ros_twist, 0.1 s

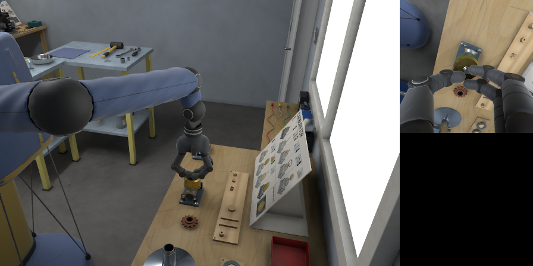R 807 -42 102, 0 1 -100, 98 21 1, 0, tips 0 -14 159, 15 13 161, -15 5 157. Base. Camera 943 -959 810, -11 86 -50, 99 14 2

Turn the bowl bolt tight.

twist: {linear: {x: -0.002, y: 0.003, z: 0.005}, angular: {x: 0.01, y: 0.01, z: -0.03}}
gripper: {position: 0.000}
thumb: {thumb_x: 0.000, thumb_y: -0.025, thumb_z: 0.010}
index: {index_x: 0.000, index_y: 0.035, index_z: 0.010}
middle: {middle_x: 0.000, middle_y: 0.000, middle_z: 0.000}
cmd_vel: {linear: {x: 0.000, y: 0.000}, angular: {z: 0.00}}
